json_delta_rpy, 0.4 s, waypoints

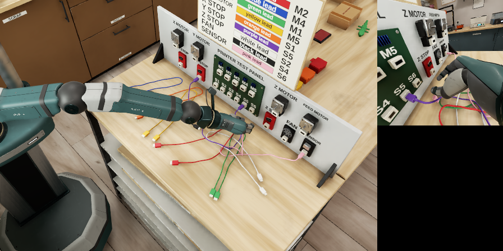R 611 696 66, -3 78 -62, 100 6 3, 12, tips 15 28 124, 16 65 125, 6 44 74. Base. Camera 1023 33 1009, -45 42 -78, 69 73 -1

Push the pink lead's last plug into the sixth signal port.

{"arm": {"position": {"x": -13.0, "y": 9.5, "z": -34.0}, "rotation": {"roll": 1.7, "pitch": -4.2, "yaw": 2.1}, "grip": 0.13, "thumb": {"thumb_x": 0.1, "thumb_y": -0.1, "thumb_z": 0.0}, "index": {"index_x": -0.1, "index_y": 0.3, "index_z": 0.0}, "middle": {"middle_x": -0.2, "middle_y": 0.1, "middle_z": -0.5}}, "base": {"forward": 0.0, "left": 0.0, "turn_left": 0.1}}
